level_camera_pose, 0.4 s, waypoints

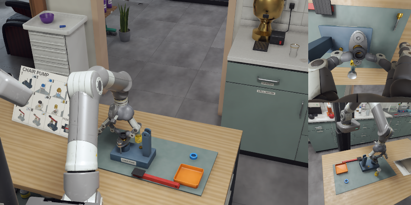R -151 1154 1476, 0 100 1, -93 0 36, 31, tips 0 -30 158, 30 109 169, 0 24 160, -30 108 170. Camera 1285, 0 55 83, 100 1 0
R462788619500600501407500536031t500500500i500500500m500500500r500500500

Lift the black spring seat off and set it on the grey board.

R455787635500600500407500536016t500504499i500492505m500494498r500493503
